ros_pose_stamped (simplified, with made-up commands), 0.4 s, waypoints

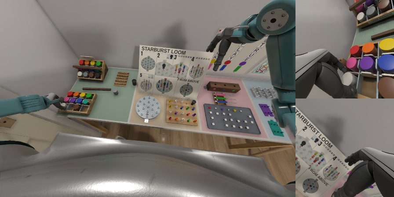R 495 -222 331, 0 0 -100, 100 0 0, 96, tips 15 -12 123, 21 106 124, 4 106 125. L 325 568 48, 0 0 -100, -71 -70 0, 25, tips 15 -18 125, 15 -73 126, 7 -44 66. Base. Camera 115 8 604, 49 6 -87, 11 -99 0
right_pose: {position: {x: 0.4950, y: -0.2220, z: 0.3310}, orientation: {x: -0.707, y: -0.707, z: 0.000, w: 0.000}}
right_gripper: {position: 0.0960}
right_thumb: {thumb_x: 0.0151, thumb_y: -0.0120, thumb_z: 0.1231}
right_index: {index_x: 0.0212, index_y: 0.1056, index_z: 0.1243}
right_middle: {middle_x: 0.0041, middle_y: 0.1063, middle_z: 0.1253}
left_pose: {position: {x: 0.3254, y: 0.5679, z: 0.0481}, orientation: {x: 0.923, y: -0.384, z: 0.002, w: 0.001}}
left_gripper: {position: 0.0254}
left_thumb: {thumb_x: 0.0147, thumb_y: -0.0178, thumb_z: 0.1245}
left_index: {index_x: 0.0150, index_y: -0.0725, index_z: 0.1256}
left_middle: {middle_x: 0.0066, middle_y: -0.0440, middle_z: 0.0658}
base: {forward: 0.0000, left: 0.0000, turn_left: 0.000}

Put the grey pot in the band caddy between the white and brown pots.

right_pose: {position: {x: 0.4948, y: -0.2217, z: 0.3313}, orientation: {x: -0.707, y: -0.707, z: 0.000, w: 0.000}}
right_thumb: {thumb_x: 0.0150, thumb_y: -0.0120, thumb_z: 0.1231}
left_pose: {position: {x: 0.3275, y: 0.5628, z: 0.0621}, orientation: {x: 0.923, y: -0.384, z: 0.002, w: 0.001}}
left_gripper: {position: 0.0264}
left_thumb: {thumb_x: 0.0147, thumb_y: -0.0182, thumb_z: 0.1245}
left_index: {index_x: 0.0150, index_y: -0.0751, index_z: 0.1256}
left_middle: {middle_x: 0.0066, middle_y: -0.0435, middle_z: 0.0732}
base: {forward: 0.0000, left: 0.0001, turn_left: 0.000}
